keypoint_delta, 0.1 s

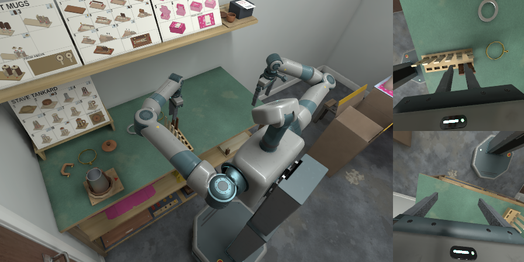R 445 931 1015, 0 100 0, -72 0 -69, 128. L -90 1040 948, -8 99 -6, -54 0 84, 33. Base. Camera 1226, 4 78 62, 100 -6 0

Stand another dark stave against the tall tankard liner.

R500500500 L523518521499500503499501503 B500500500
